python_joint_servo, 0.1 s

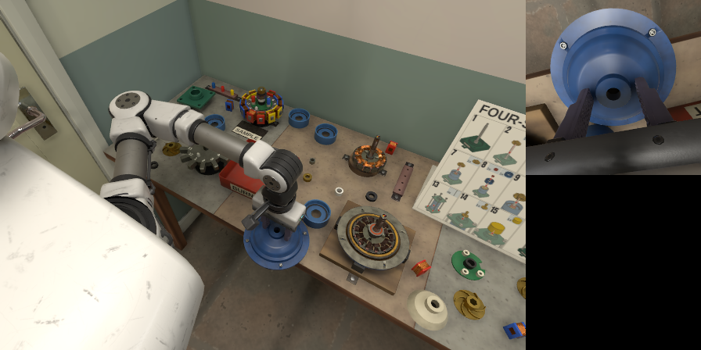R joints -51 92 87 142 86 90 90, 520 -104 848, 0 0 -100, 2 100 0, 52. Torso joints 574. Base. Camera 199 -266 1499, 54 34 -77, 53 -85 -1
arm.servo_j([-0.885, 1.604, 1.520, 2.479, 1.505, 1.578, 1.565])
arm.gripper.move(0.052)
torso.move(0.574)
base.move(0.000, 0.000, 0.000)

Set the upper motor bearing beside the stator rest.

arm.servo_j([-0.885, 1.618, 1.482, 2.477, 1.467, 1.591, 1.566])
